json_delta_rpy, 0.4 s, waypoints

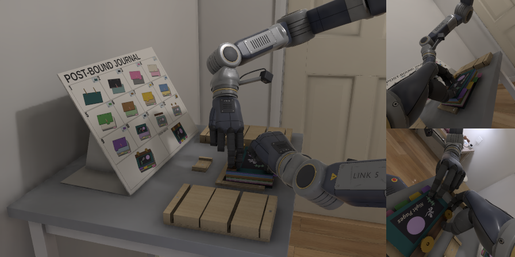R 444 39 54, 0 0 -100, -30 95 0, 43, tips 19 19 125, 23 78 125, 6 75 126, -10 40 66, -22 39 60. L 367 49 55, 39 -60 -70, -39 58 -72, 11, tips 16 -34 124, 23 -61 125, 6 -60 125, -10 -40 66, -21 -39 60. Base. Camera 280 813 414, 30 -89 -34, -95 -31 -3

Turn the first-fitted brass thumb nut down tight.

{"right": {"position": {"x": -0.8, "y": 0.1, "z": -1.1}, "rotation": {"roll": 0.2, "pitch": 0.1, "yaw": 4.2}, "grip": 0.43, "thumb": {"thumb_x": -3.7, "thumb_y": -0.1, "thumb_z": -0.1}, "index": {"index_x": 0.8, "index_y": -3.2, "index_z": -0.1}, "middle": {"middle_x": 0.2, "middle_y": 0.0, "middle_z": -1.0}, "ring": {"ring_x": -0.1, "ring_y": 0.0, "ring_z": 0.1}, "little": {"little_x": 0.2, "little_y": 0.0, "little_z": 0.0}}, "left": {"position": {"x": 1.8, "y": 1.6, "z": -9.4}, "rotation": {"roll": 0.9, "pitch": 0.1, "yaw": 0.3}, "grip": 0.38, "thumb": {"thumb_x": -4.7, "thumb_y": 25.2, "thumb_z": 2.1}, "index": {"index_x": 0.3, "index_y": 0.3, "index_z": 0.5}, "middle": {"middle_x": 0.0, "middle_y": -0.5, "middle_z": 0.5}, "ring": {"ring_x": 0.0, "ring_y": -0.1, "ring_z": -0.7}, "little": {"little_x": 0.3, "little_y": 0.3, "little_z": 0.7}}, "base": {"forward": -0.1, "left": 0.0, "turn_left": 0.0}}
